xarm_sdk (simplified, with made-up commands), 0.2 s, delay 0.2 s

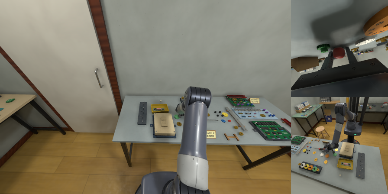R 553 -295 818, 1 -81 -58, 100 1 0, 41. Base. Camera 27 154 1505, 77 1 -64, 2 -100 0
arm.set_servo_cartesian([552.6, -295.2, 817.8, -179.8, 54.5, 90.7])
arm.set_gripper_position(318)
base.move(0.0, 0.0, 0.0)

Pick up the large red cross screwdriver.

arm.set_servo_cartesian([552.4, -295.1, 818.4, -179.9, 54.5, 90.7])
arm.set_gripper_position(224)
